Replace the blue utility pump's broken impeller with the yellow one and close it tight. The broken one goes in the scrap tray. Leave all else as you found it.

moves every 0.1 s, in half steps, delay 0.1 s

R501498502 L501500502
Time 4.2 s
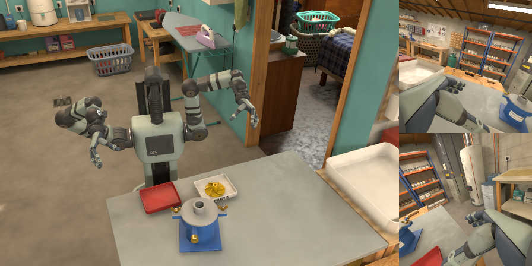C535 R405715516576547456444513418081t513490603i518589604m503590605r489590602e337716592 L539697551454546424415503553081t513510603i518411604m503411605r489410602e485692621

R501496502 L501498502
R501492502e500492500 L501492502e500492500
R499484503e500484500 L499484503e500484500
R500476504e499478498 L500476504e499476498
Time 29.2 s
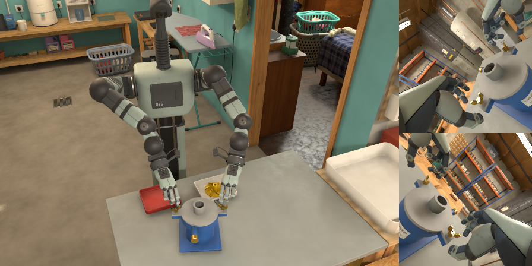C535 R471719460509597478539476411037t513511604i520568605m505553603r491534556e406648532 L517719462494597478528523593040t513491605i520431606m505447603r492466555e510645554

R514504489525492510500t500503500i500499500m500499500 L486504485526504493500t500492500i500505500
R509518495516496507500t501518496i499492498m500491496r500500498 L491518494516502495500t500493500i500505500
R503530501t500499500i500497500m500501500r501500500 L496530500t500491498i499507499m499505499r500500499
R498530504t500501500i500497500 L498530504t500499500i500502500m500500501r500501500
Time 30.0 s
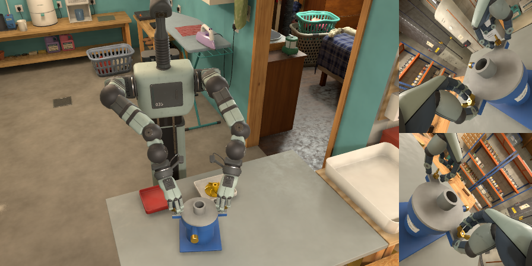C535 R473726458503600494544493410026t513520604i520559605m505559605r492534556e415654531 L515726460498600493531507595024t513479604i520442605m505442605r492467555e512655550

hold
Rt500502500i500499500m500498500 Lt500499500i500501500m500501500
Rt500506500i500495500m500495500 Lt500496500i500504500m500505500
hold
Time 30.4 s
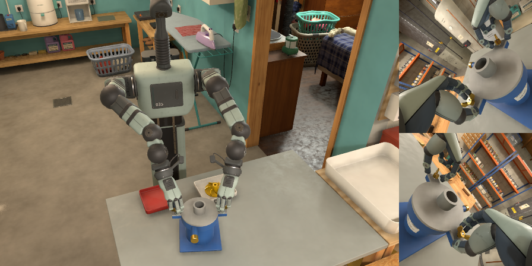C535 R473726458503600494544493410024t513521605i520558605m505558605r492534556e415654531 L515727460498600493531507595025t513480604i520442605m505442605r492467555e512655550

Rt500505500i500495500m500495500 Lt500496500i500504500m500505500
Rt500505500i500495500m500495500 Lt500497500i500504500m500505500
Rt500505500i500495500m500495500 Lt500497500i500504500m500505500
Rt500505500i500495500m500499500 Lt500497500i500504500m500505500
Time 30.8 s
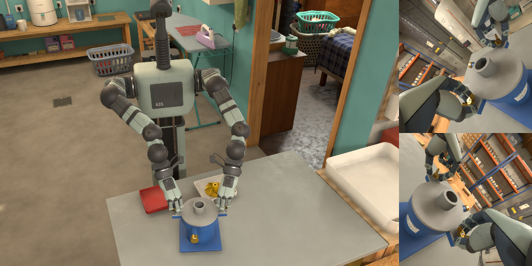C535 R473726458503600494544493410012t513528605i520552605m505552606r492534556e415654531 L515727460498600493531507595015t513475604i520447605m505448605r492467555e512655550

Rt500505500i500495500 Lt500497500i500504500m500505500
Rt500502499i500499499m500497499 Lt499497500i500504500m500501500
Rt500507498i499497499m500494498r500500499 Lt499496500i500505500
Rt501510496i499496498m500492497r500500497 L498498504t500499500i500501500m500503499
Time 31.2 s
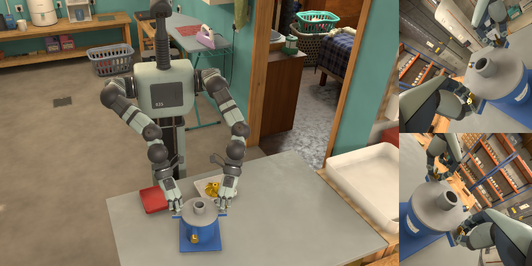C535 R473726458503600494544493410008t513530605i520549605m505552606r492534556e415654531 L515727460498600493531507595009t513473604i520451606m505451606r492467555e512655550

Lt501494498i499502499m500506498r500499499
Ri499495498 Lt501491497i499503498m500507497r500500497
R498492504r500500498 L498492504t501491497i499504498
R498484504i499496499r500500498 L498484504t501491497i499505498m499507497r500500498
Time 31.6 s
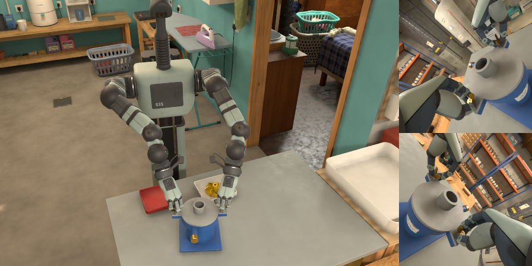C535 R473726458503600494544493410006t513531604i520548605m506551606r492534553e415654531 L515726460498600493531507595007t513471604i520451605m506453605r492466554e512655550

R498474504r500500498 L499472506t501490497r500500498
R495466503 L500466507r500500498
R485466502m499493497r500500498 L511468514i499506499m500505498r500500498
R469474500 L524476523r500500498
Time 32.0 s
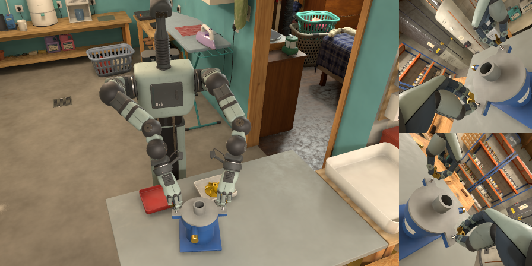C535 R472720458503600494544493410006t513531604i520548605m506551606r492534551e415651531 L515721460498600493531507595006t514471604i520451605m505454605r492466551e512652551

R447488498 L542486538t500489496i499506498r500500498
R431502495r500501498 L554502546r500499498
R437526497 L551526544
R454552498e467532485 L538550535
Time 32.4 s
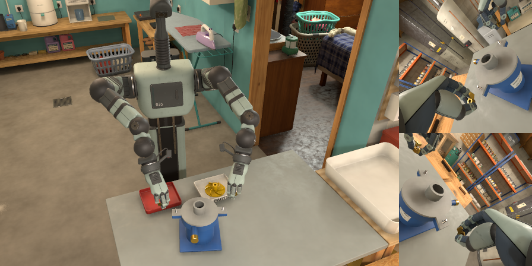C535 R461719457504600494544493410006t513531604i520548605m505551605r492534548e406648532 L525720468498600493531507595006t514471604i520452605m505454605r492466549e515646554

R476580499e485550479 L525578522503500501500r500499499
R493596500r500501499e502560477 L515598512
R500600500 L509602506
R501594502 L506594506
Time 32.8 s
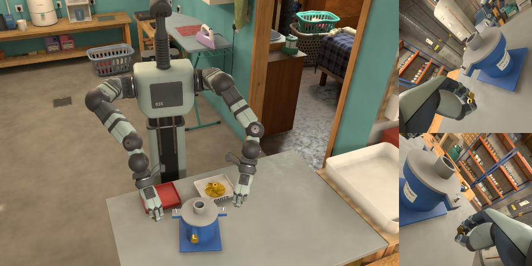C535 R456738456503600494544493410006t513531604i520548605m505551605r492535547e401657528 L530738472497600494532506595006t514471604i520452605m505454605r492465548e518653551

R500580504 L501580506
R499566506 L499568506
R499550506 L500552504
R499536503 L499538503
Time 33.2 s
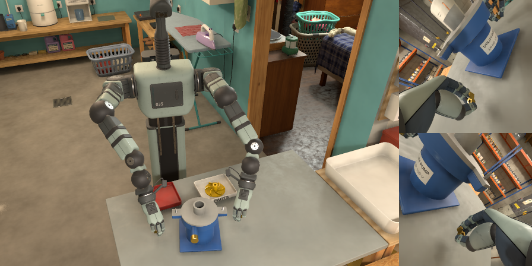C535 R456755457503600494544493410006t513531604i520548605m505551605r492536547e404668526 L531755473498600494531506595006t514471604i520452605m505454605r492465548e521665548

R501524502 L498522501
R499512503 L499512503
R499504503 Lt499489497r500499499
hold
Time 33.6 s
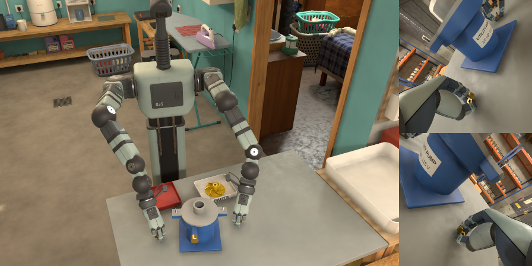C535 R456760457503600494544493410006t513531604i520548605m505551605r492536547e405672525 L531760472498600494531506595006t514471604i520452605m505454605r492465548e522670547

hold
hold
R499498503t500507498i500497499m500495498 Lt500491497i499504498m500504498
R499496503t500502500i500499500m500498500 Lt500497499i500501499m500501499
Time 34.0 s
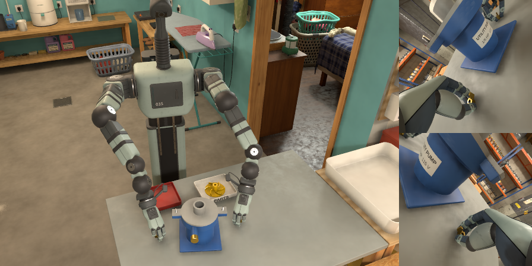C535 R456760457503600494544493410006t513531604i520548605m505551605r492536547e405673525 L531760473498600494531506595006t513471604i520452605m505453605r491464547e522670547

Rt500499500i500501500m500501500 L499496503t500501500i500499500m500499500
hold
Ri500501500 Lt500501500i500499500m500499500
R497496502t500499500i500502500m500501500 Lt500501500i500499500
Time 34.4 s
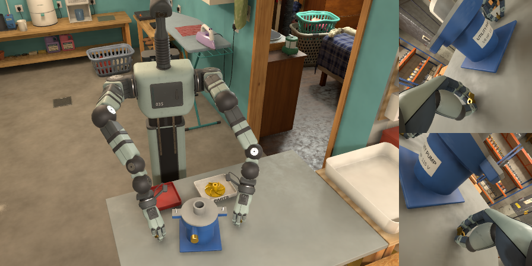C535 R456760457503600494544493410009t513529605i520549605m505552606r492536547e405672525 L531760472498600494531506595009t513473604i520451605m505452606r491464547e522670547

R497490502t500497500i500504500m500503500 L498492504t500503500i500497500m500497500
R499480503t500492500i500508500m500507500r500499502 L498482504t500507499i500493500m500491499r500501502
R499464503t500490500i500510500m500509500r500498505 L499464503498500501500t500509500i500490500m500488500r500502505
R498448504501502497500t500488500i500511500m500511500r500498505 L499446503498498501500t500511500i500489500m500487500r500502506e490472504
